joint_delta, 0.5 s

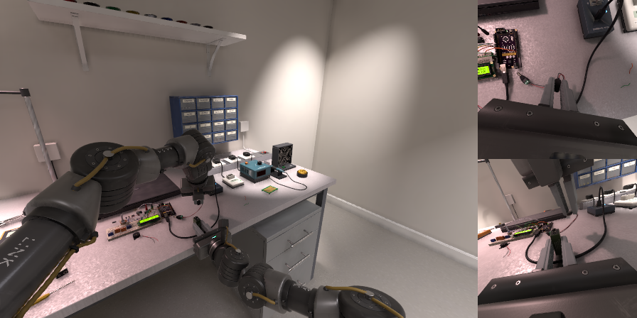R joints 67 -7 -95 61 21 -21 -110, 691 238 774, 71 71 1, 71 -71 0, 16. L joints 108 11 -118 46 -69 5 -31, 778 266 819, 44 18 -88, 37 -93 -1, 13. Torso joints 481. Camera 142 14 1219, 93 14 -33, 15 -99 0

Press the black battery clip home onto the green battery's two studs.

R501500501501497499501484 L520415444473387574749487 T499
